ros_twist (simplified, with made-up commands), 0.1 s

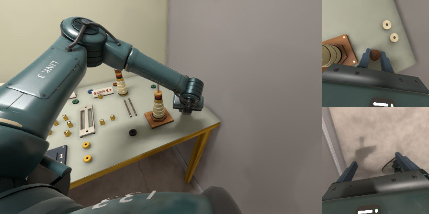R -32 -372 320, -19 -5 -98, -81 58 13, 110. L 551 85 869, 49 11 -86, 22 -98 0, 30. Base. Head 21 42. Camera 107 30 1276, 69 27 -67, 36 -93 0

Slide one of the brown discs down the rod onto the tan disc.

right_twist: {linear: {x: 0.000, y: 0.000, z: 0.000}, angular: {x: 0.00, y: 0.00, z: 0.00}}
right_gripper: {position: 0.110}
left_twist: {linear: {x: -0.071, y: 0.026, z: 0.217}, angular: {x: 0.00, y: 0.00, z: 0.00}}
left_gripper: {position: 0.020}
cmd_vel: {linear: {x: 0.000, y: 0.000}, angular: {z: 0.00}}
head: {pan: 0.00, tilt: 0.00}
